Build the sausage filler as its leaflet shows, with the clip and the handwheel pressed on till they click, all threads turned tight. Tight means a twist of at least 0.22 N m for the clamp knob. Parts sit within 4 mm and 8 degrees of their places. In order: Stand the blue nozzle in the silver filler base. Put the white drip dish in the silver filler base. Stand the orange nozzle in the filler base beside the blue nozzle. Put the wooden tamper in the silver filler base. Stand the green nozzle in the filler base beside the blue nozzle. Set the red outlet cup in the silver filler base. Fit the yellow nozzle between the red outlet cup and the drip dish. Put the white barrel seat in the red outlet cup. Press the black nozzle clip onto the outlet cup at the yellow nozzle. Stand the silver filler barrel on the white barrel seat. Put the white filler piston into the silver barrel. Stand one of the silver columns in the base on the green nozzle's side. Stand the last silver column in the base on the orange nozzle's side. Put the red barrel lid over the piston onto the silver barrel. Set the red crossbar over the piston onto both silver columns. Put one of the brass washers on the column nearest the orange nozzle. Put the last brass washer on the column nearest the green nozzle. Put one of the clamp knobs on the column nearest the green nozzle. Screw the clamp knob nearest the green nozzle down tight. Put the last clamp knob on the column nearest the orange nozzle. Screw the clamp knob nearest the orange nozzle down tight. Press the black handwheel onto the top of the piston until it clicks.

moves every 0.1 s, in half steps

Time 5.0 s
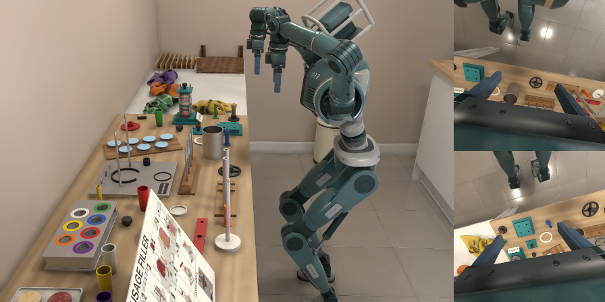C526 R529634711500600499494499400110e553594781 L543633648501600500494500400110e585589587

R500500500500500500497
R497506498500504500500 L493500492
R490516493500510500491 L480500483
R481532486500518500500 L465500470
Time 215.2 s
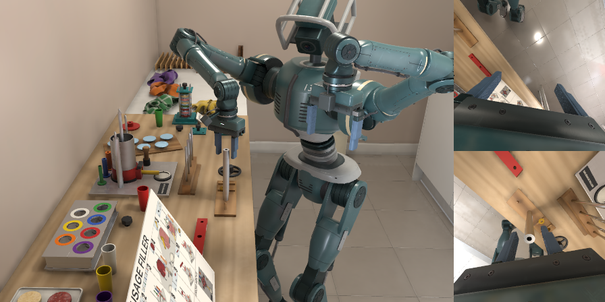C526 R497668576500600500417500556047e461591639 L559617495500600500567500426110e628580516

R500536500
R500524500
hold
R500502500
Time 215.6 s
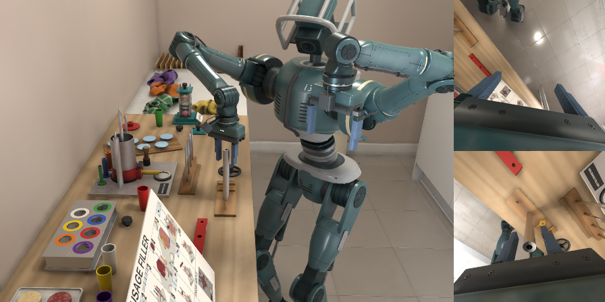C526 R497672576500600499417500555047e461594638 L559617495500600500567500426110e628580516

hold
R500500500500500500460
R500500500500500500460
R500500500500500500460
R500500500500500500467
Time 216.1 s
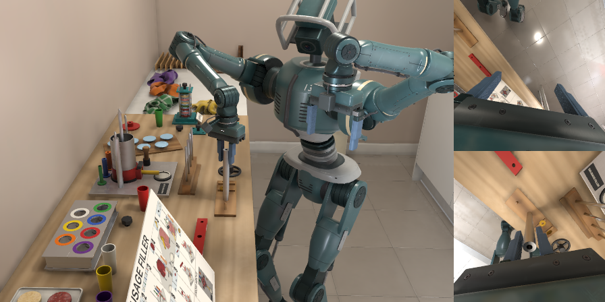C526 R497672576500600499417500555023e461594638 L559617495500600500567500426110e628580516

hold
hold
hold
hold
R500484500
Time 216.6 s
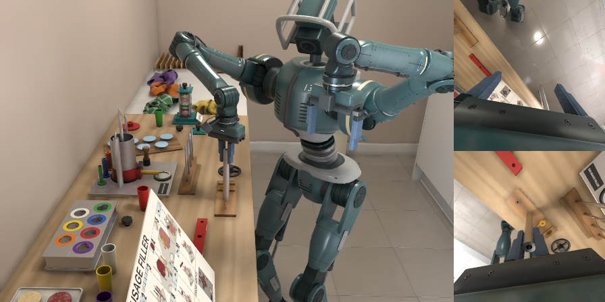C526 R497672576500600500417500555018e461593638 L559617495500600500567500426110e628580516

R500464500
R497436500
R492418504e512466528
R476408512
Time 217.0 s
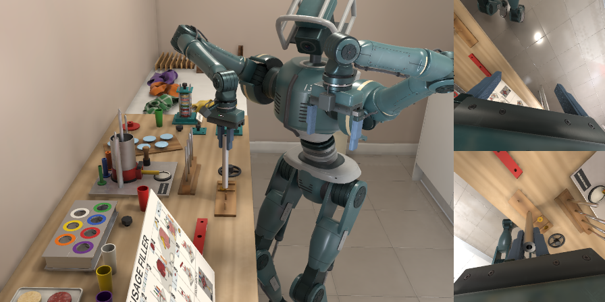C526 R496657577500600499417501555018e462589642 L559617495500600500567500426110e628580516

R462408522
R450412531
R442418535502498501500
R440424535
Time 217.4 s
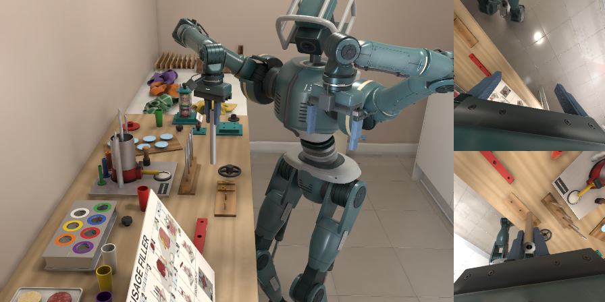C526 R485639583500600500416500555018e462586654 L559617495500600500567500426110e628580516

R436426537
R430430541e503498550
R428438544e503500547
R423448548e500506544
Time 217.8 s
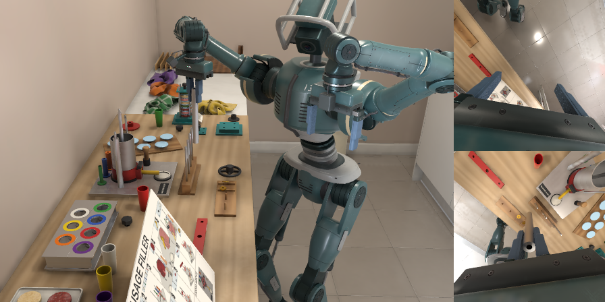C526 R470625592500600500416500554018e462585665 L559617495500600500567500426110e628581516

R417456549e498512540
R413468551e497516538
R411474554500498500500e497518535
R411478554e502508531
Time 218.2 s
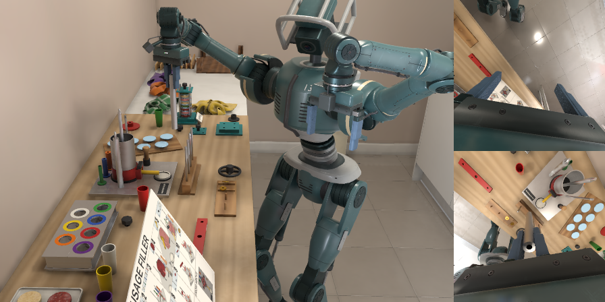C526 R451618604501600499416501554018e462589673 L559617495500600500567500426110e628581516

R412480552e507498525
R412478552502500501500e505498516
R412478552e507492510
R412480552502498501500e506492502
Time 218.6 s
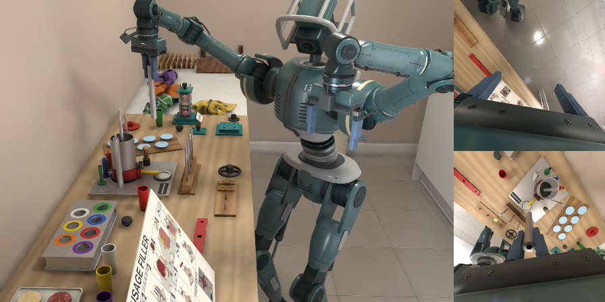C526 R432613615501600500415501553018e463588677 L559617495500600500567500426110e628580516

R411478554e502496494
R412478552e496498482
R417482549e495498476
R434500539e493502482
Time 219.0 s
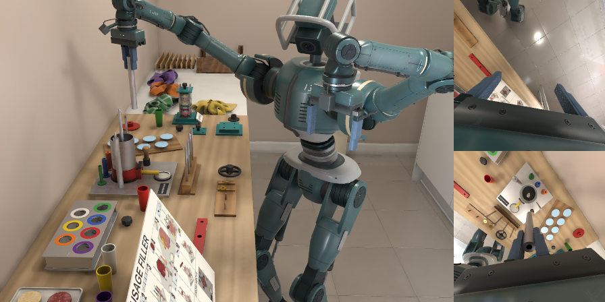C526 R415609627500600500415500553018e463588674 L559617495500600500567500426110e628581516

R453518527
R473530513
R489532505
R498518499
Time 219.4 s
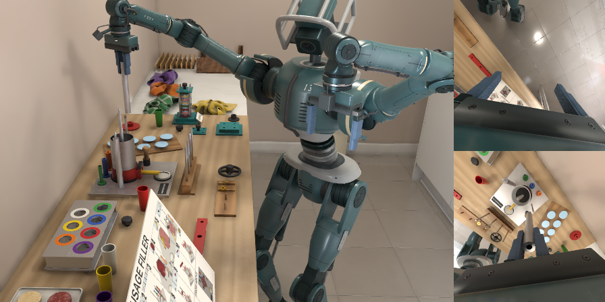C526 R410615630500600500415500553018e461590675 L559617495500600500567500426110e628580516

R501506498
R501500498
hold
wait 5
R498502503500498503500
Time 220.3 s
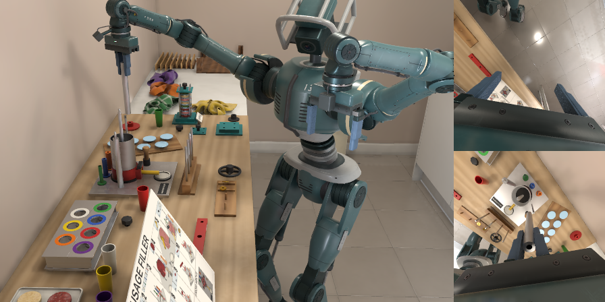C526 R410616629500600500415500553018e461591675 L559617495500600500567500426110e628580516

R495506506502498507500
R496508509504500508500
R496508509502500507500
hold
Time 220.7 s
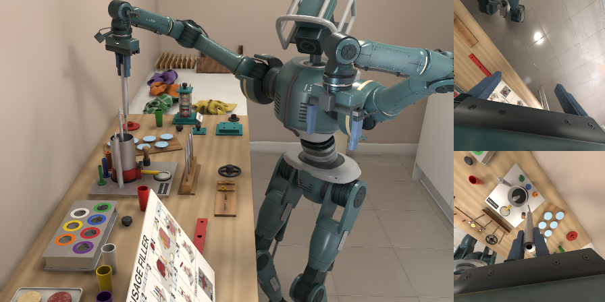C526 R409617631495600502415494552018e461592678 L559617495500600500567500426110e628580516

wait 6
R501500498
hold
hold
R500498500
R500500500502502501500
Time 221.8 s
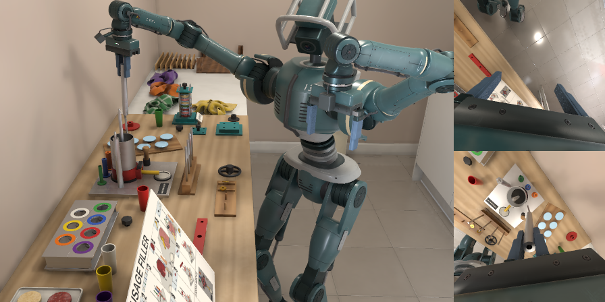C526 R409618631495600502415494552018e461592678 L559617495500600500567500426110e628580516

R499506502
R499510502500502503500
R499512502
R502510501
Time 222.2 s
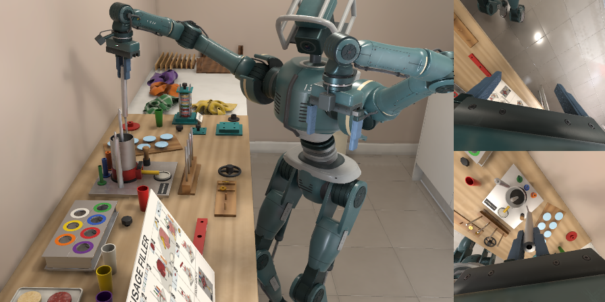C526 R408619631493600503416493553018e461593679 L559617495500600500567500426110e628580516

R504510498
R504508498
R503506500
R500504500
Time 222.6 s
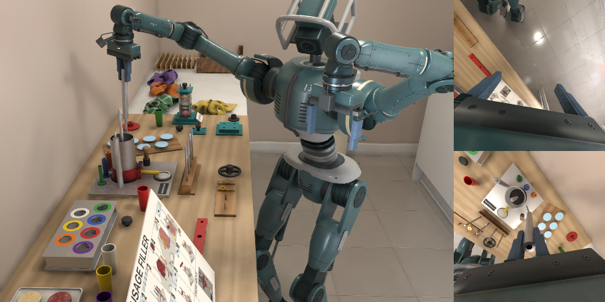C526 R409621631493600503416492553018e461594680 L559617495500600500567500426110e628580516

hold
R496500502
R495500504
R491500506
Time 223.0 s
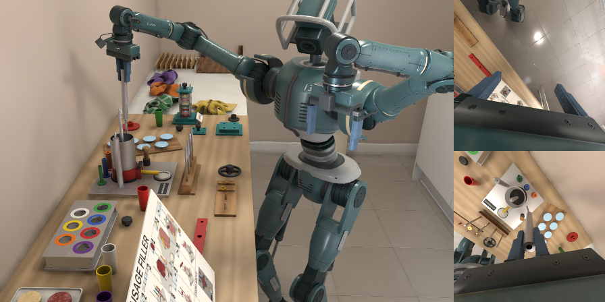C526 R408622631494600503416493553018e461594680 L559617495500600500567500426110e628580516

R490498507
R491500506
hold
R496502502504500505500
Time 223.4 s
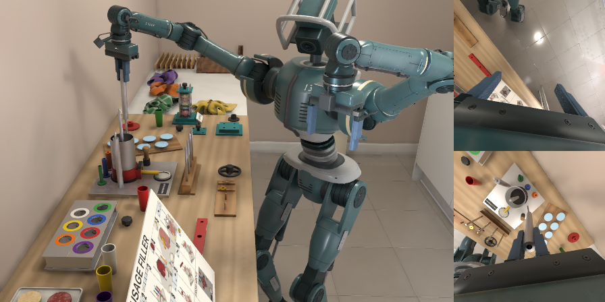C526 R408622632495600501415495553018e461594680 L559617495500600500567500426110e628580516

R496504502
R498508503503500502500
R498510503502500501500
R499510502500500500500
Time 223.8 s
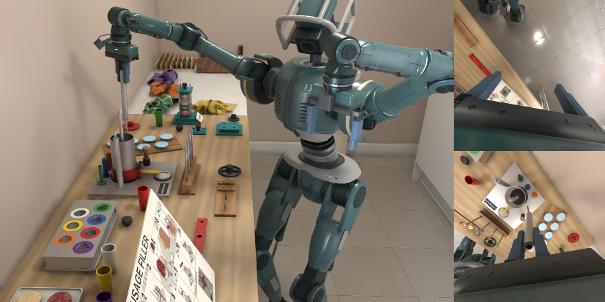C526 R407623632496600501415496553018e461595680 L559617495500600500567500426110e628580516

R499510502500500497500
R499506502
R499502502
hold
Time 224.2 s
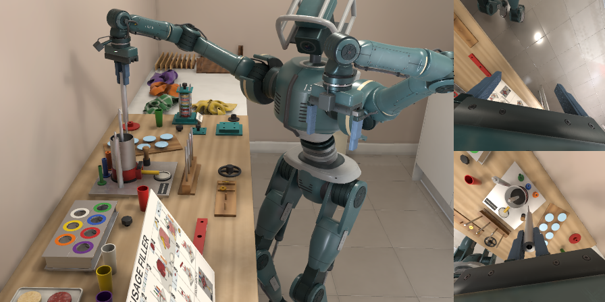C526 R407625632497600501415497553018e460595680 L559617495500600500567500426110e628580516

hold
R496510502500502497500
R495524504499502494500
R495546504498500496500
R499562502
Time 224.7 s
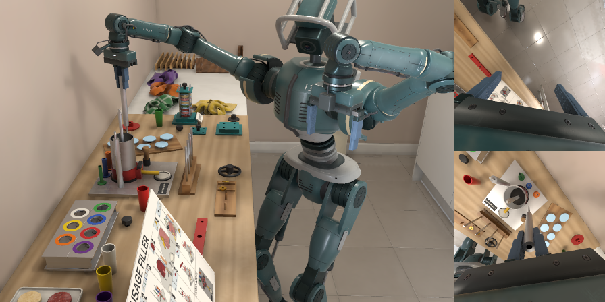C526 R406630633499600499415500553018e459598681 L559617495500600500567500426110e628580516

R502578501e498526523
R502586501
R502588501
R502590501
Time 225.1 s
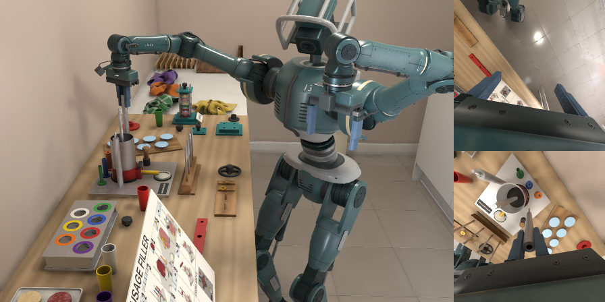C526 R406648633499600499415499553018e459604686 L559617495500600500567500426110e628580516

R502590501
R502584501
R502572501
R502554501
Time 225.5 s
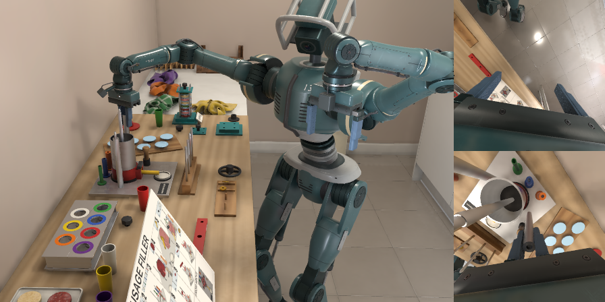C526 R406666633499600499415500553018e458611688 L559617495500600500567500426110e628580516

R502534501
R502522501
hold
hold
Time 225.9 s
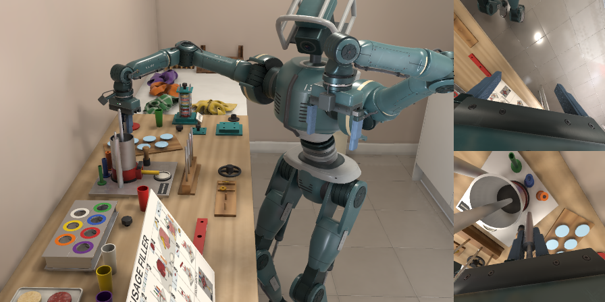C526 R406671632499600499415500553018e457612688 L559617495500600500567500426110e628580516

hold
R500500500
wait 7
R500500500500500500514
hold
hold
hold
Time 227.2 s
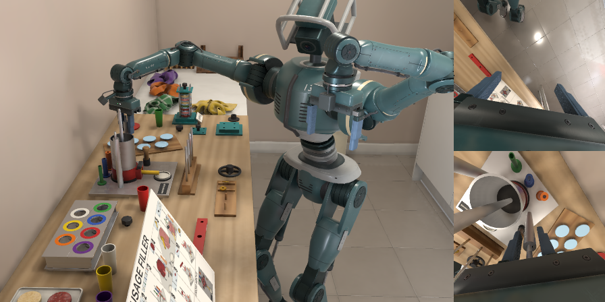C526 R406671633499600499415500553032e457612688 L559617495500600500567500426110e628580516

R500498500
R502486501
R502470501498500499505
R502448501
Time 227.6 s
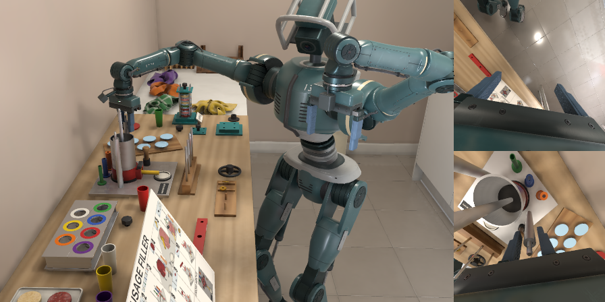C526 R406668633499600499415500553034e458612688 L559617495500600500567500426110e628580516

R500432500500500500513
R500424497
R498428499500500500508
R500446500
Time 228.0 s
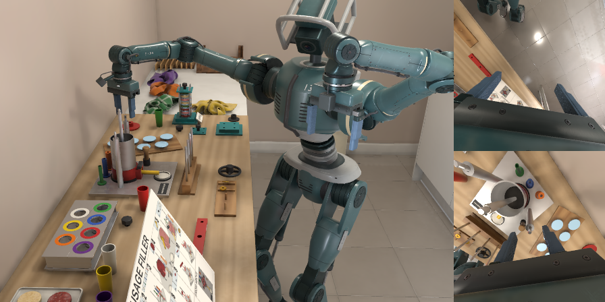C526 R406653633499600499415500553054e458608687 L559617495500600500567500426110e628580516

R500466500
R500484500
hold
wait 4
R499502502
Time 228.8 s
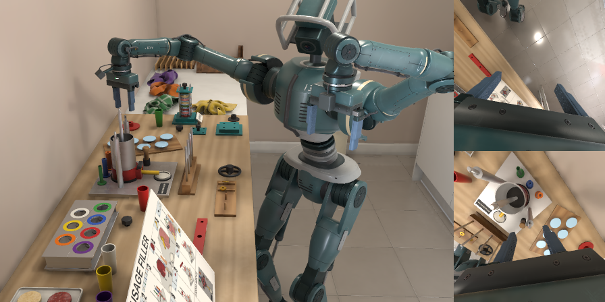C526 R406648633500600499415500553054e458606686 L559617495500600500567500426110e628580516

hold
hold
hold
B501500495
B502499483
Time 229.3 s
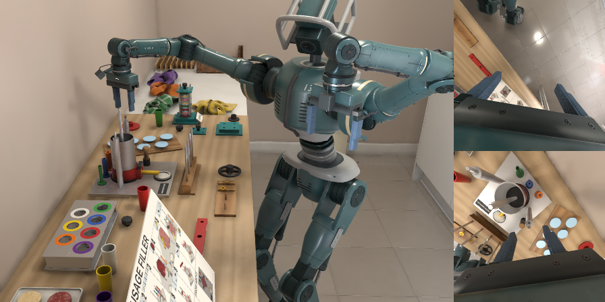C526 R406648633500600499416500554054e458606687 L558617495500600500567500426110e628580516

B504497466
B506496451
B507495440
B508495433
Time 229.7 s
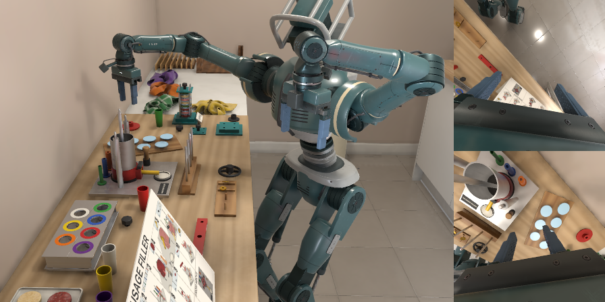C526 R406648655499600499423500564054e465606701 L538617498500600500557500418110e610580510

B508494431
B507495435
B506495444
B505496455
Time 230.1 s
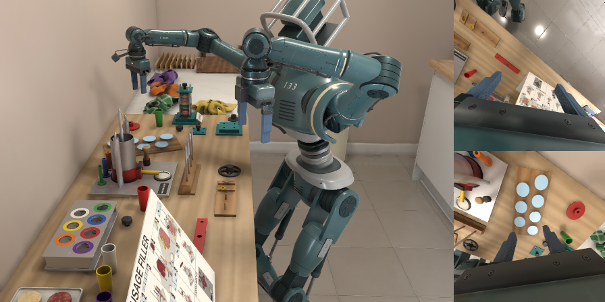C526 R411649687499600499437500578054e478606721 L511617508500600500540500408110e584580505

B504498470
B502500487
hold
hold
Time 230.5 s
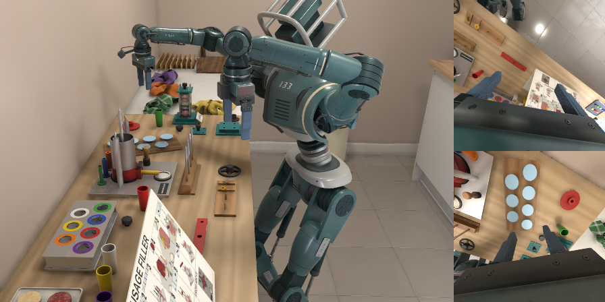C526 R414648696499600499442500581054e483606726 L503617511500600500535500406110e576580504

R500500500
hold
hold
hold
R495508506499506502500
